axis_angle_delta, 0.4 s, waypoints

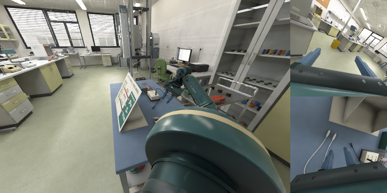R 243 -621 166, 37 4 -93, 90 -24 36, 32. L 323 462 241, 99 11 -7, 13 -94 31, 110. Base. Head -59 29. Camera 76 -78 495, 45 -75 -49, -86 -52 0

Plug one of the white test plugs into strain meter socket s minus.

right position: -2.9 2.4 -2.1; rotation: 0.82 -0.14 -0.55 25.6
left position: 0.0 0.0 0.0
base: 0.0 0.0 0.0
